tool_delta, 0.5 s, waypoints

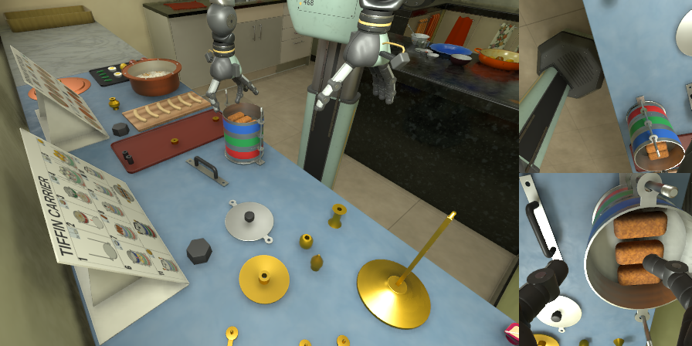R -93 392 768, 0 100 1, 72 0 70, 65, tips 0 -42 145, 23 99 133, 0 40 146, -23 103 129. L 218 275 559, 0 100 1, -94 0 -35, 126, tips 0 86 139, 23 -84 140, 0 -84 140, -23 -84 140. Base. Camera 1456, 1 67 75, 100 -2 0

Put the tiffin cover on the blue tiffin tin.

R500501499500500499499t500499500i500504496m500500500r500500500 L500499500500500500500t500501500i500499500m500500500r500500500 B490466606
